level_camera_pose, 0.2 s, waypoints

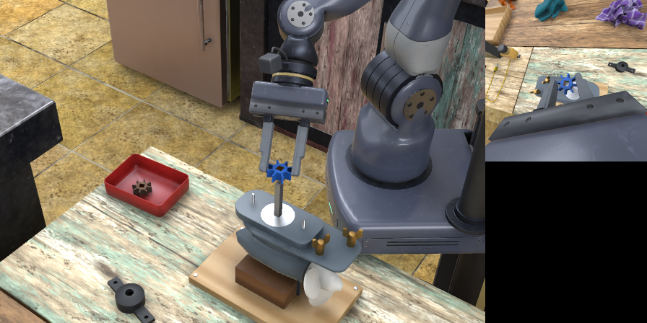R 55 708 813, -15 70 -70, -97 2 22, 37. Camera 1790, 0 65 76, 100 0 0
R514677453485570430403502522037

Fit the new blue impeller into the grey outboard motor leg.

R514679453485570430403502522027
